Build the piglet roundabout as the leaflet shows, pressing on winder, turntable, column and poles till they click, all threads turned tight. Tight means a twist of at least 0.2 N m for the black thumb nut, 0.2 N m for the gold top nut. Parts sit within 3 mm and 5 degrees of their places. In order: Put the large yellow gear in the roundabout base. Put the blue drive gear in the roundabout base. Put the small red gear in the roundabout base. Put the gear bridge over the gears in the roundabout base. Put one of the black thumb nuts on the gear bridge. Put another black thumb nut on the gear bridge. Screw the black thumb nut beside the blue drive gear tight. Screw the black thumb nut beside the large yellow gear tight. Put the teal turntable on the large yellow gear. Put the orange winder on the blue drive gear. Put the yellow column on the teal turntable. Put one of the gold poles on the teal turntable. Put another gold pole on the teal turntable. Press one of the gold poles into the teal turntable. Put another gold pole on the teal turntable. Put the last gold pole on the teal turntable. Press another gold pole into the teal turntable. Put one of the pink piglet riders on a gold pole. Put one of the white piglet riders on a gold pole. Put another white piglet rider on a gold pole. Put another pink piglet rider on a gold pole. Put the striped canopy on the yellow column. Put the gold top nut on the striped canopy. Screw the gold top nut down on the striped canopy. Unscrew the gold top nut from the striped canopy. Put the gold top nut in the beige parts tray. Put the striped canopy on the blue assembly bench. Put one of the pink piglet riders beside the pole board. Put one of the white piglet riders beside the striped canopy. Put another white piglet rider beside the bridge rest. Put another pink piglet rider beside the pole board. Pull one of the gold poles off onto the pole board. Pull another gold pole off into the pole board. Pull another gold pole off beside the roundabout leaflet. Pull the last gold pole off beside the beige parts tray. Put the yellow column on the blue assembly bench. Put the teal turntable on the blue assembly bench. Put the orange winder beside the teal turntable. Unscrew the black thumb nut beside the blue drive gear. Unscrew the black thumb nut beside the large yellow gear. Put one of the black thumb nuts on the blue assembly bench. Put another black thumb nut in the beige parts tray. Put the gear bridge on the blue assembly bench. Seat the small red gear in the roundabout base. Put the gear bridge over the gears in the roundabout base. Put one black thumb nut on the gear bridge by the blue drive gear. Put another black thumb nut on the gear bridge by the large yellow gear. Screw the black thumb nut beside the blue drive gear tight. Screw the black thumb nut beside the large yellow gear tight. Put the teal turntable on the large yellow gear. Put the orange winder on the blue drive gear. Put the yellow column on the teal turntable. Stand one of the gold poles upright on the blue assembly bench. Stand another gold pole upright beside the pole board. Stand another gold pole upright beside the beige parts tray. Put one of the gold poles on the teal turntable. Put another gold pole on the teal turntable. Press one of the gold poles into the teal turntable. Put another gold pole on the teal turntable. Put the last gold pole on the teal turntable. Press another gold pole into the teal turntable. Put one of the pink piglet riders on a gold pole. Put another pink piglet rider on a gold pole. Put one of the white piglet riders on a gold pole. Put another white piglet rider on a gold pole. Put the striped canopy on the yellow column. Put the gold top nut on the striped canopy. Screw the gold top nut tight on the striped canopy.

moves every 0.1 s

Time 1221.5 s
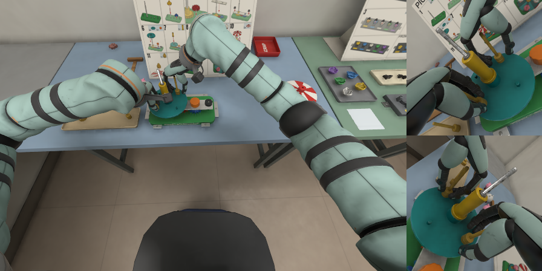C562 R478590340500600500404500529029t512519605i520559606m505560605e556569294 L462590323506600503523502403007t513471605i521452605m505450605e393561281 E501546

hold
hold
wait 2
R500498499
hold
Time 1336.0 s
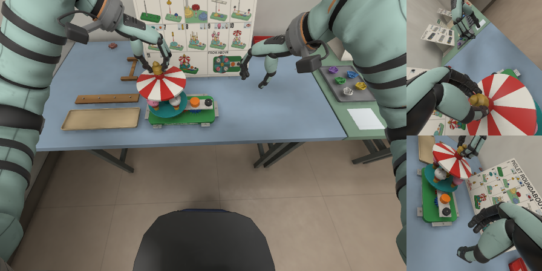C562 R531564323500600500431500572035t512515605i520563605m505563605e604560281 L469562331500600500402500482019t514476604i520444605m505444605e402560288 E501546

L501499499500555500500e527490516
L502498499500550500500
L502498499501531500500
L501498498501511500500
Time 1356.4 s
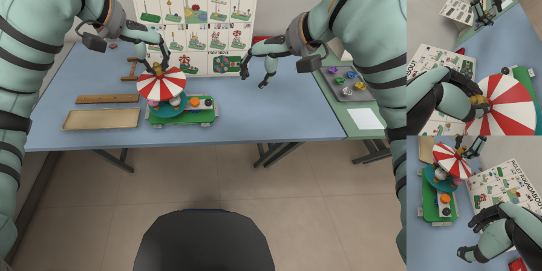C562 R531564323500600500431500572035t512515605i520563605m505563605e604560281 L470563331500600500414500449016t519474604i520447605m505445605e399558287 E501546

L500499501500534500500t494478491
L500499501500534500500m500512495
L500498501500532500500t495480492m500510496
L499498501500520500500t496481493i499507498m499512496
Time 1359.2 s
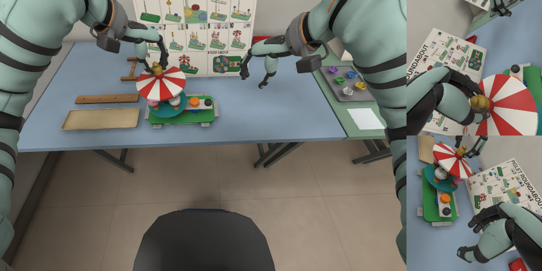C562 R531564323500600500431500572035t512515605i520563605m505563605e604560281 L470562332500600500428500431022t513480605i520446606m505445606e397556286 E501546

L500499498500529500500t502480494i498508497m500508496
L500499498500531500500t502475491i498511496m500512494
L500498498500533500500t500480493i499510496m500510495e515507508
L500498499500534500500t498483494i499509497m500509496
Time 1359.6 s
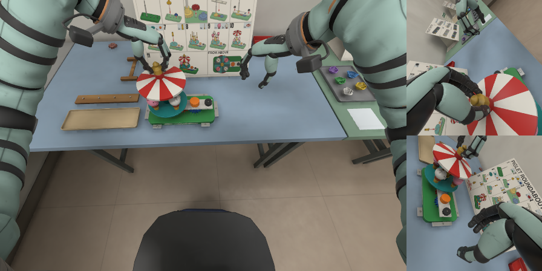C562 R531564323500600500431500572035t512515605i520563605m505563605e604560281 L470562332500600500404500471018t517477604i520446605m505446605e401559288 E501546

L501498498500534500500t496482494i499510497
L501498498500534500500t494479492i499511496m499510496
L500498499500532500500t493478492
L500498499501519500500m500510496
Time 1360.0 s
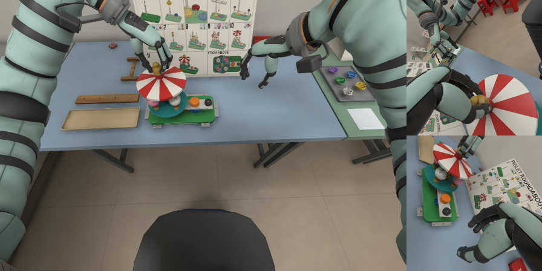C562 R531564323500600500431500572035t512515605i520563605m505563605e604560281 L470562332501600499402501521016t520476604i520447604m504447604e407556292 E501546

Lt490479492
L500498499500501501500
hold
Lt487479492
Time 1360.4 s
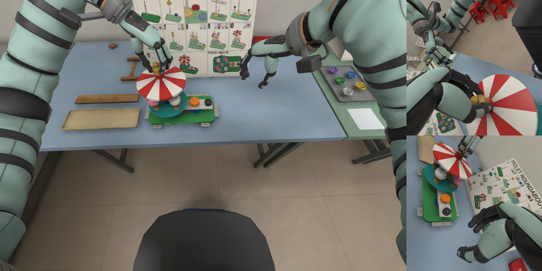C562 R531564323500600500431500572035t512515605i520563605m505563605e604560281 L470562332500600500404500526016t521476604i520448604m504447605e408555293 E501546

Lt494485495i499506498m500508497
L500498500500498500500t497495499i500501500m500503499
L500499501500492500500t502501500i500498501m499500500
L500499501500475501500t501501500i500498500m500499500e492510493
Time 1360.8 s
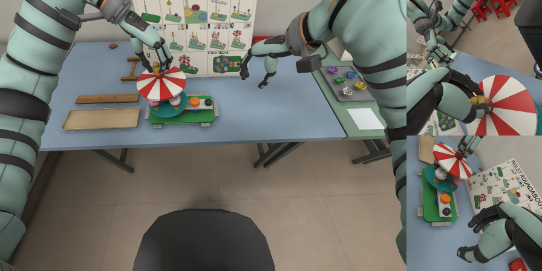C562 R531564323500600500431500572035t512515605i520563605m505563605e604560281 L470562332500600500402500521018t520477604i520447605m504445605e407556292 E501546

L500499500500458501500t500502500i500498500m500499500
L499498499500450500500t500502500i500498500m500498500
L499498498501449499500t500503500i500496500m500496500e481500489
L500498498501449500500i500496500
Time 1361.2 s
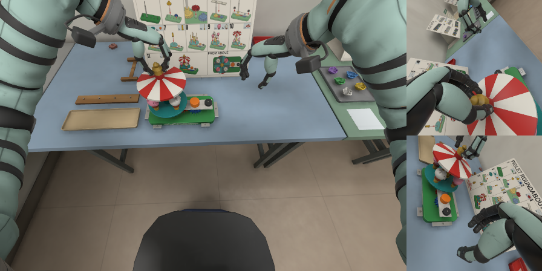C562 R531565323500600500431500572035t512515605i520563605m505563605e604560281 L470562332499600500412499453023t521479604i521444605m504443605e399558287 E501546

L500498499500450500500e491483497
L501498499501450499500t497501500m500498500
L501498498501450499500t495501500i500499500m501498500
L500498499500450500500t494501500i500499500
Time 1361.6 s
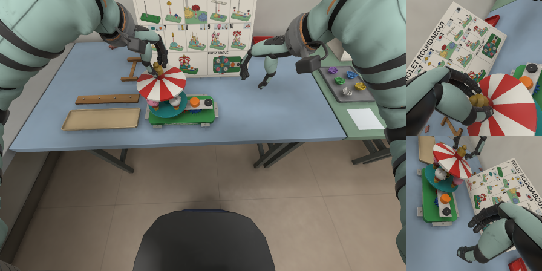C562 R531565323500600500431500572035t512515605i520563605m505563605e604560281 L470563332500600500470500405028t518481604i521441605m504440605e397546287 E501546

L500498500500453500500t495501500e519462512
L501497499501470499500i499499500
Lt498501500
hold
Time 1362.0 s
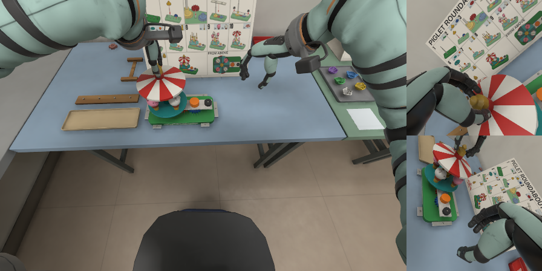C562 R531565323500600500431500572035t512515605i520563605m505563605e604560281 L470563332500600500515500401030t514482604i520440605m505439605e401535290 E501546

L499499499500500500500
hold
L500498499t499498500i500501500m500503500
L500498498t499496500i500503500m500505500
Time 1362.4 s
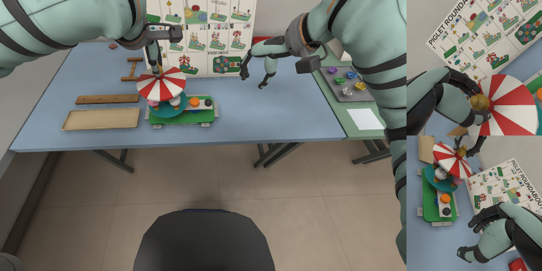C562 R531565323500600500431500572035t512515605i520563605m505563605e604560281 L470563332500600500515500401029t513482604i520440605m505441605e402535290 E501546

hold
Lt500496501i500503501m500505500
L500499499499503500500t500497501i500503501m501500500
L500500498499519500500t500496500i500504500
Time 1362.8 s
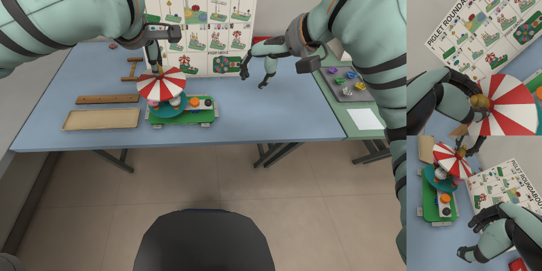C562 R531565323500600500431500572035t512515605i520563605m505563605e604560281 L470563332500600499509499400022t513478605i520443606m505443606e401535290 E501546

L500500498500536500500t500501500i500506500e486538493
L499499499501540500500t500495499i500503499m500504499
L499499499501537500500t501485496i499507498m499509497
L499499498500535500500t502475491i498511496m499512495e497527495
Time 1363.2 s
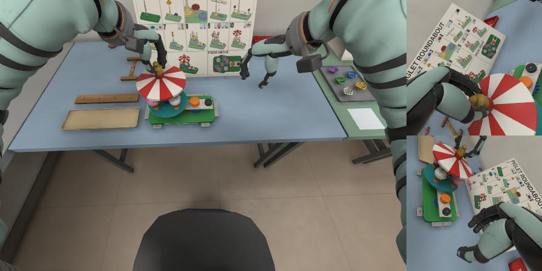C562 R531564323500600500431500572035t512515605i520563605m505563605e604560281 L470562331500600500453500412019t514477605i520445605m505444605e396548286 E501546

L500498498500534500500t502473490i498512496m499512495
L500498499500534500500t500475490i499513496m500512495
L500498499500532500500t497476491
L501498499500520500500
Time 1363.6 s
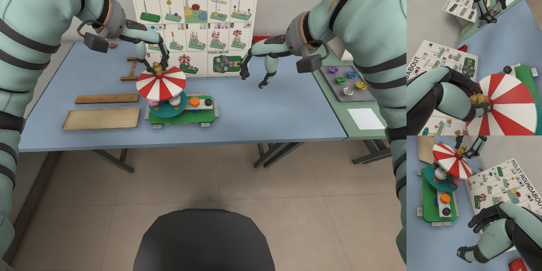C562 R531564323500600500431500572035t512515605i520563605m505563605e604560281 L470562331500600500418500443016t520474604i521446605m505445605e397556286 E501546

Lt493477491
hold
Lt491477490
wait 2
Lt495488496i499505498m500506498
Lt501500500i500501500m500501500
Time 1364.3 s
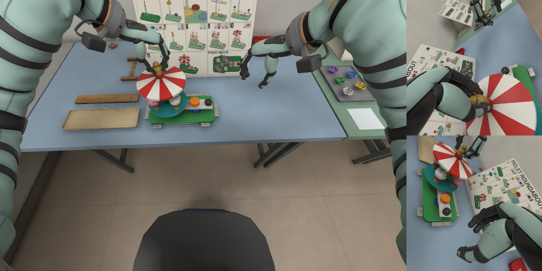C562 R531564323500600500431500572035t512515605i520563605m505563605e604560281 L470563332500600500417500444016t519475604i521447605m505445605e397556286 E501546

Lt500501500i500499500m500499500
Lt500501500i500498500m500498500
Lt499501500i500498500m500497500
Lt499502500i500497500m500497500
Lt496507500i500494500m500494500
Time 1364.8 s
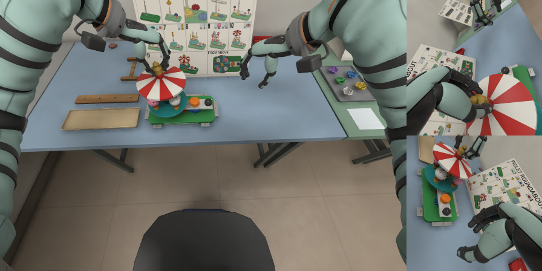C562 R531564323500600500431500572035t512515605i520563605m505563605e604560281 L470562332500600500417500445021t520477605i521444605m505442605e397556286 E501546

Lt493508500i499494500m501496500
Lt494505500
Lt496501500
hold
hold
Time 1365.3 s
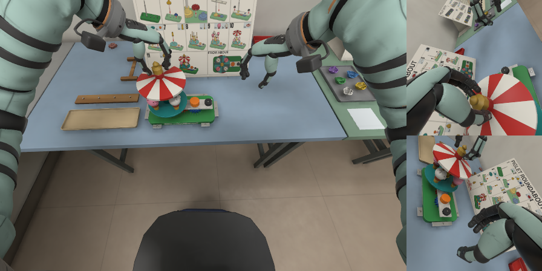C562 R531564323500600500431500572035t512515605i520563605m505563605e604560281 L470562332500600500417500445032t513483605i520438605m505438605e397556286 E501546

Lt499500500
hold
L500491499
L500479499e505490505
L495473495
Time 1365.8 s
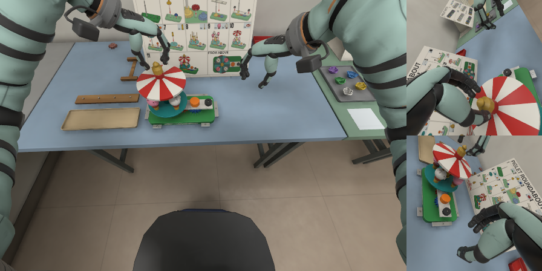C562 R531564323500600500431500572035t512515605i520563605m505563605e604560281 L469557331500600500417500445032t513483605i520438605m506438605e398554287 E501546

L487474490500498500500
L476480484500497500500
L466489478500496500500
L460495474500495500500
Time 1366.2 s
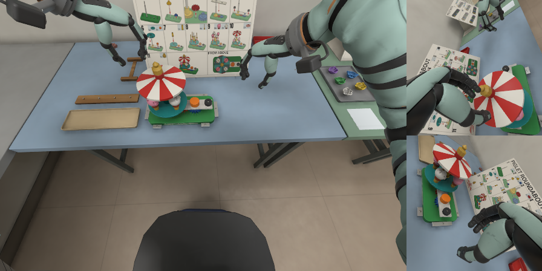C562 R531565323500600500431500572035t512515605i520563605m505563605e604560281 L457551324500600501420500440032t513483605i520438605m506438605e389548281 E501546

L459497473500495500500e467500464
L459498473499495500500e471499462
L460498474499494500500e472495458
L461497475499495501500e476494458
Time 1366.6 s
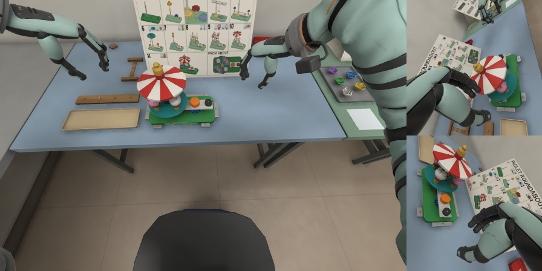C562 R531565323500600500431500572035t512515605i520563605m505563605e604560281 L440550313501600501425501434032t513483605i520438605m506438605e375546263 E501546

L465498477499496501500e481496461
L475498483499497501500e488497472
L489499491
hold
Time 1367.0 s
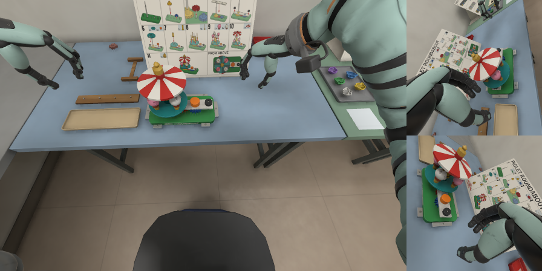C562 R531565323500600500431500572035t512515605i520563605m505563605e604560281 L431550308500600500428500431032t513483605i520438605m506438605e369545250 E501546

hold
hold
hold
hold
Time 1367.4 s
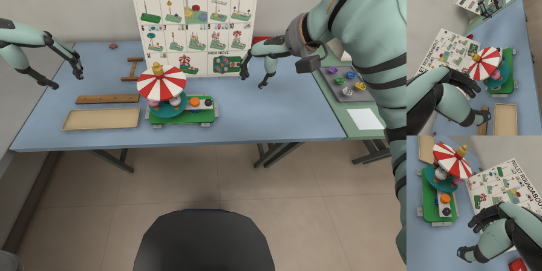C562 R531565323500600500431500572035t512515605i520563605m505563605e604560281 L431550308499600500427500431032t513483605i520438605m506438605e369545250 E501546

hold
hold
hold
hold
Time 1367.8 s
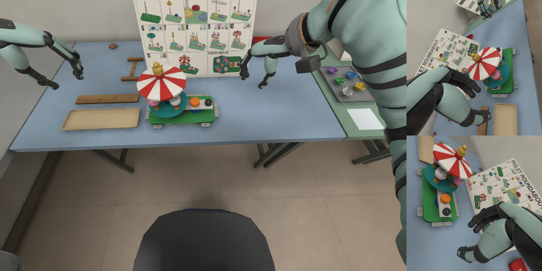C562 R531565323500600500431500572035t512515605i520563605m505563605e604560281 L431550308499600500427500431032t513483605i520438605m506438605e369545250 E501546

done
